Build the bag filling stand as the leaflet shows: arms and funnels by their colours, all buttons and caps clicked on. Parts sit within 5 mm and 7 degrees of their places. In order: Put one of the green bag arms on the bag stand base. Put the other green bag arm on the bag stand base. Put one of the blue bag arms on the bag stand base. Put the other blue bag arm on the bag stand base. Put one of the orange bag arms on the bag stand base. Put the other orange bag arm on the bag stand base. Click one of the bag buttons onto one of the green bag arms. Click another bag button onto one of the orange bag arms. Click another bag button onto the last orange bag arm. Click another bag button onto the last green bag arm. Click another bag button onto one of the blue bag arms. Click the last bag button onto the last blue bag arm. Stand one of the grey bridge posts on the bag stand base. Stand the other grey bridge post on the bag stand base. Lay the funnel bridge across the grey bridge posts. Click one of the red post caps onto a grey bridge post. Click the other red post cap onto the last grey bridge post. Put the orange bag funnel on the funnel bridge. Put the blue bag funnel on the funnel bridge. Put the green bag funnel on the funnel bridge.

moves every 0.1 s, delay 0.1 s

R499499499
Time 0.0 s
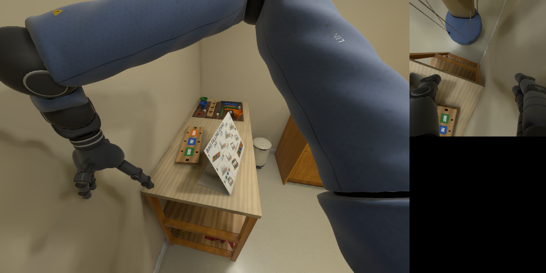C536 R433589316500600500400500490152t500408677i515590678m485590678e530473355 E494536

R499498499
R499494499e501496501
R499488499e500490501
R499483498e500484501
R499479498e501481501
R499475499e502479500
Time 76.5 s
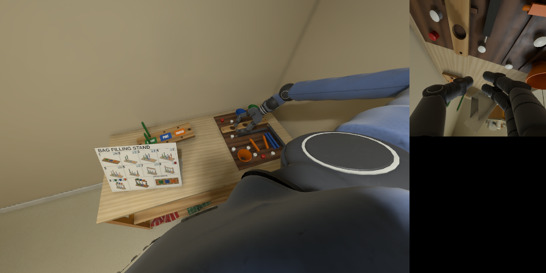C553 R562674408436577495537525411018t500479677i515520678m485520678e669543336 E469553

R546501491515483489500
R545501491517476486500
R539501492517472484500
R535501493517470483500
R535501493515470483500
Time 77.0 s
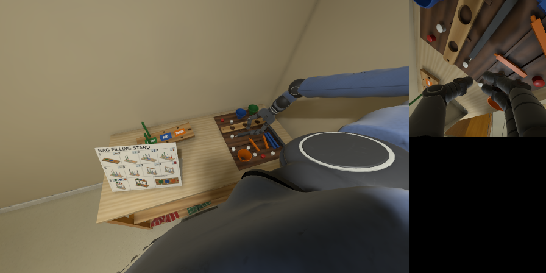C553 R583675404456590497573534440018t500479677i515520678m485520678e671538330 E469553

R535501493513469483500
R536502492511468482500e500502500
R536503492509467482500e499503502
R538505492507468482500
R542509492504472484500
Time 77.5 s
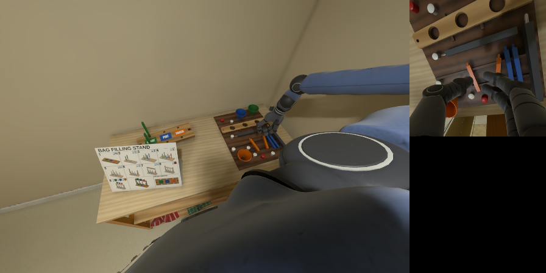C553 R603677401486599500599514498018t500479677i515520678m485520678e672535328 E469553

R543513492502478487500
R532518493501487492500
R517520496501495496500
R505517497
R500510499
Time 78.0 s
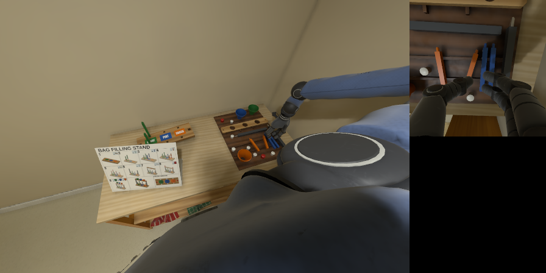C553 R620686398502600501597498525018t500479677i515520678m485520678e672534329 E469553

R499505499500500500500
R500502498
R500500498
hold
hold
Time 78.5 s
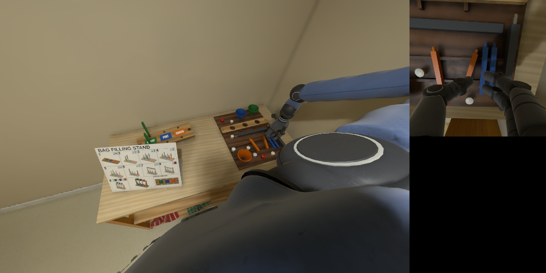C553 R620689398502600501597498525018t500479677i515520678m485520678e671535330 E469553

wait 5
R500498498
hold
R500499498
hold
hold
R499505499500500499500
R498511499500500498500
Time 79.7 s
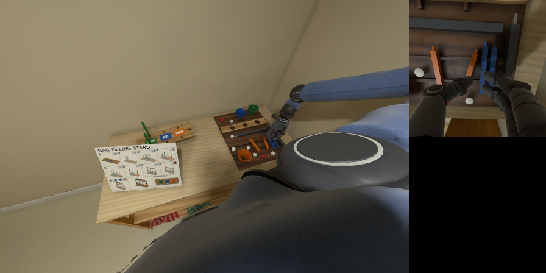C553 R620689398502600501597498525018t500479677i515520678m485520678e671535330 E469553

R498514499500500498500
R498513499500500498500
R499512498
R500510498
R500505498
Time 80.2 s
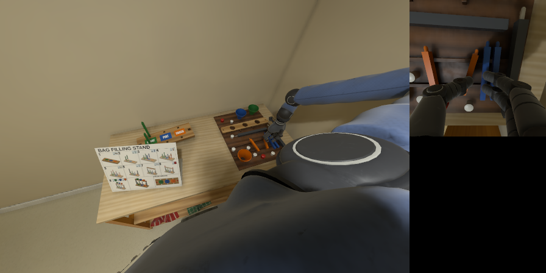C553 R620696398505600500597495525018t500479677i515520678m485520678e669539335 E469553

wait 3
Rt500498501
hold
hold
R499500499
hold
R498500499t500498501
R495500498
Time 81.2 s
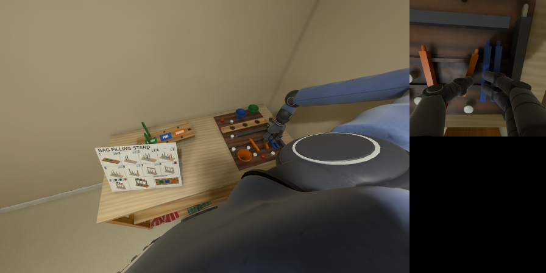C553 R620697398504600500597496525017t500480676i515520678m485520678e669539336 E469553

R492500497
R490500496t500496502
R490500497
R491500497t500495502
R491500496
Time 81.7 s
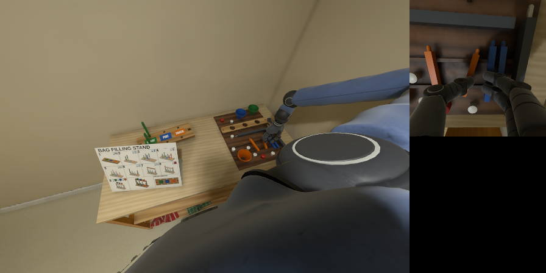C553 R617697397505600501597495525016t500481676i515520678m485520678e668540336 E469553

R491500496t500494502
R493500497
R496500498t500494502
Rt500494502
R499500498t500493503
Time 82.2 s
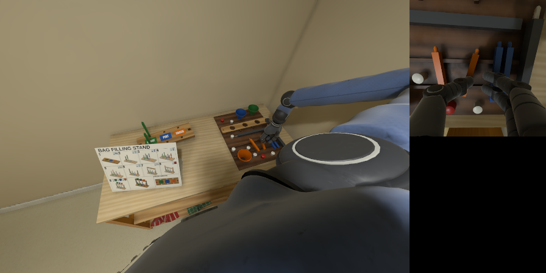C553 R613697397505600501597495525017t500480676i515520678m485520678e668541337 E469553

hold
R499494498t500493502
R499483498
R502468500501500501500t500499500
R506456501500500503500t500504499
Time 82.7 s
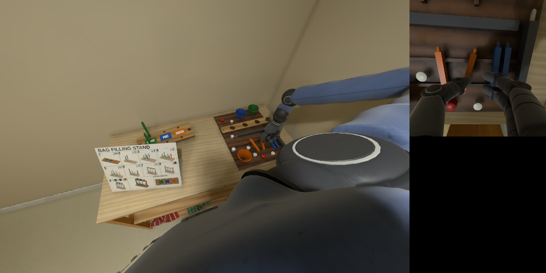C553 R613693396504600501597495525024t500473678i515520678m485520678e669540336 E469553

R509467501499500503500t500505499
R505497501t500504499
R501516501t500502499
R500516501
R500509499
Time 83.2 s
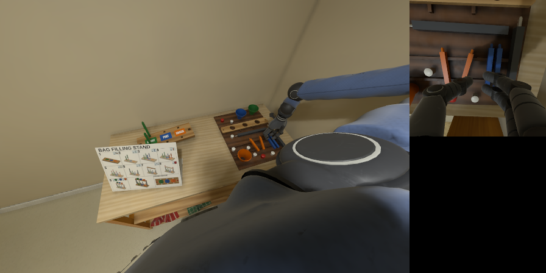C553 R616687398501600500597499525019t500479677i515520678m485520678e671535332 E469553

R499503498
R499500497
hold
hold
hold
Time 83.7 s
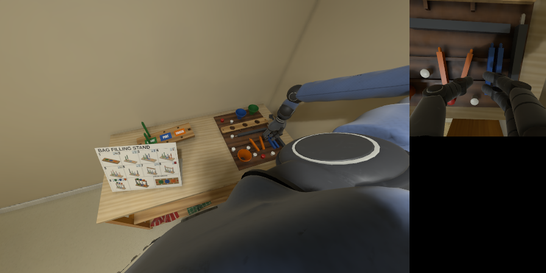C553 R616689398501600500597499525018t500479677i515520678m485520678e670536332 E469553

hold
hold
R500498499
hold
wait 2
R501500500500500502500
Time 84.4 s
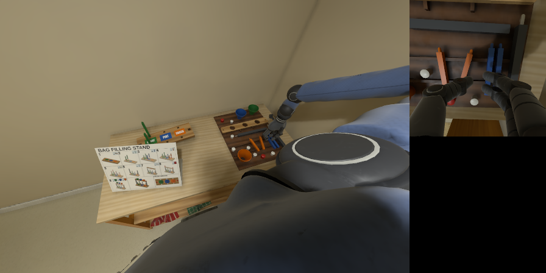C553 R616689398501600500597499525018t500479677i515520678m485520678e670536332 E469553

R503501501499500504500
R506502501499500506500
R507503501499500506500
R506503501499500506500
R505503502498500507500
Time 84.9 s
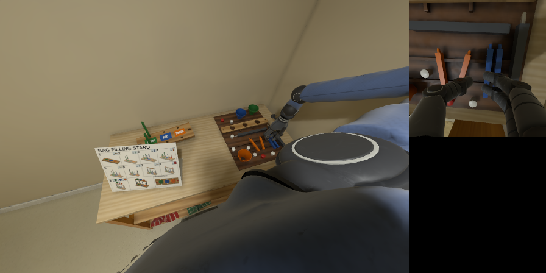C553 R618691399493600498597507525018t500479677i515520678m485520678e671535331 E469553

R505505502498500506500
R505508501499500505500
R503510499
R501509499
R500505499
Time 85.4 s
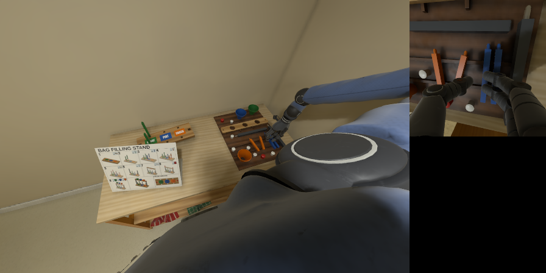C553 R620696400485599496596516525018t500479677i515520678m485520678e670535332 E469553

hold
hold
Rm500501500
R499500499500501501500
hold
R496499498
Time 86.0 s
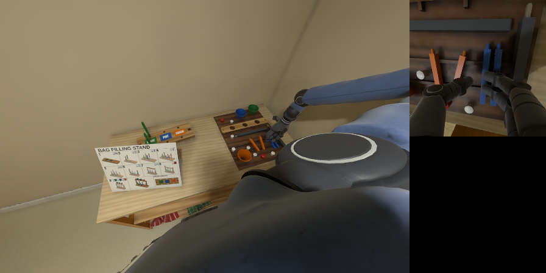C553 R621697400484599496596516524018t500479677i515519678m485519678e670536332 E469553

R493499497
R491500497
R491500497m500502501
R491499496
R491499496
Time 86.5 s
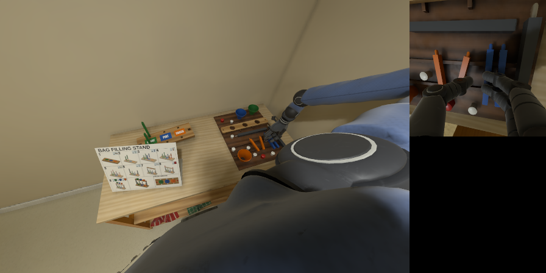C553 R618697400484599496596516524018t500479677i515519678m485519678e670536333 E469553

R492500496
R493499497m500500499
R495498498
Rm500499500
hold
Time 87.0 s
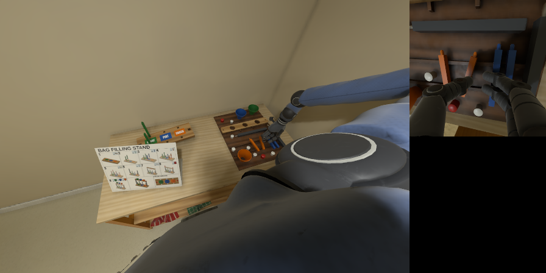C553 R614697398484599496596517524018t500479677i515520678m485520678e670537333 E469553

hold
R502494499501500498500
R503490499501500497500
R505492500501500495500
R507497501502500492500
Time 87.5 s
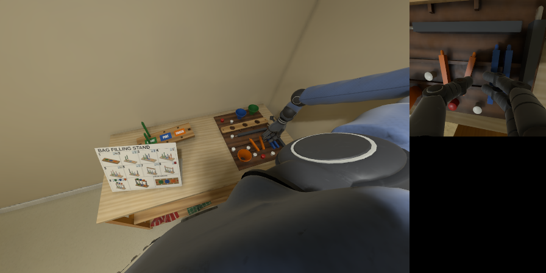C553 R616695399488599497596512524018t500479677i515520678m485520678e670536333 E469553

R508499502502500491500
R508500502502499491500
R507501501502499492500
R506503500501500493500
R504506499
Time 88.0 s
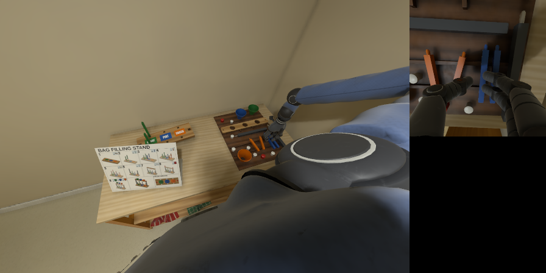C553 R620696400503600500597497525018t500479677i515520678m485520678e669538335 E469553

R501508499501500498500
R500505499
hold
hold
hold
R496499497499500500500
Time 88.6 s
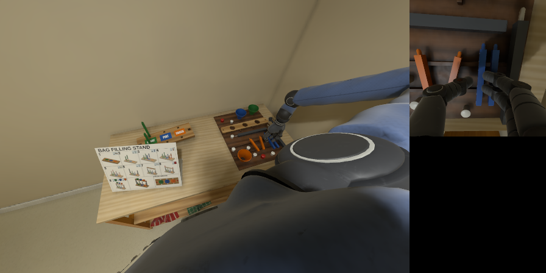C553 R621699400505600501597495525018t500479677i515520678m485519678e668540337 E469553

R493499496
R492499496
R492499497
R492499496500501501500
R493499496
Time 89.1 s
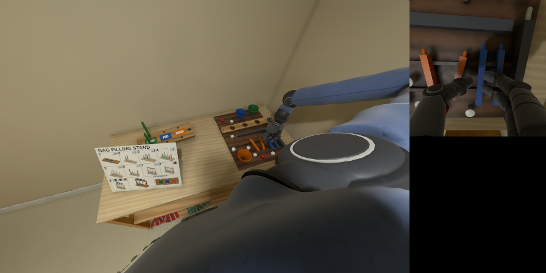C553 R618699399505600500597495525018t500479677i515520678m485519678e668540338 E469553

R495499497
Rm500500499
hold
hold
hold
Ri500500501
Rm500500501
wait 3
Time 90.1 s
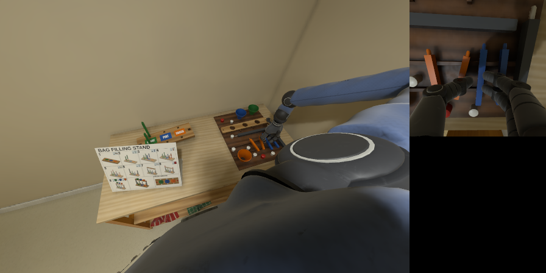C553 R616699399504600500597496524018t500479677i515520678m485520678e668541338 E469553

R503501499
R506503499501501500500
R505506499
R502508498501501501500i500500499
R500505498
R500501498500500500500
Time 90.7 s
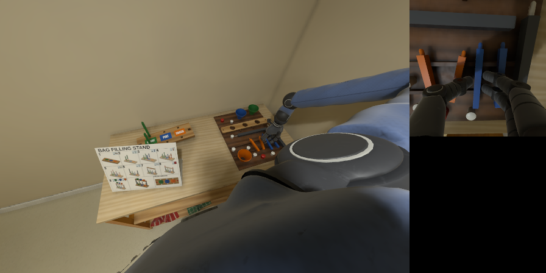C553 R618702399503600501597496523018t500479677i515520679m485520678e667541338 E469553

hold
Rt500504500i500496500m500495500
Rt500505500m500494500
Rt500505500i500496500m500494500
Rt500501500i500495500m500498500
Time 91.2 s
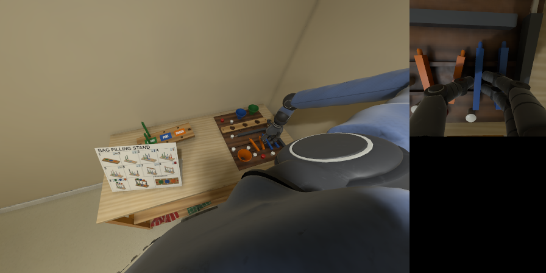C553 R618702399503600501597496523013t500482677i515517678m485517679e667541338 E469553

Rt500504498i500498499m500497498
Rt500511495i500493497m500492496
Rt500517492i500489495m500487494
Rt500518492i500488495m500486495
Rt500517493m500487495
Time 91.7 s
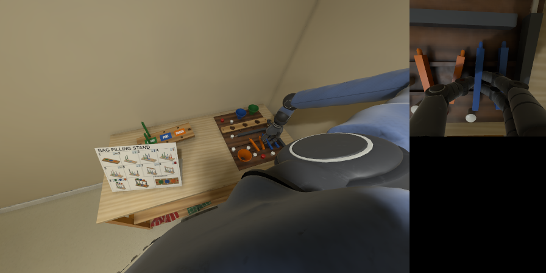C553 R618702399503600501597496523009t500484676i515515678m485515678e667541338 E469553

Rt500516493
Ri500488495
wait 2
R499495499
R499492499
R500488498
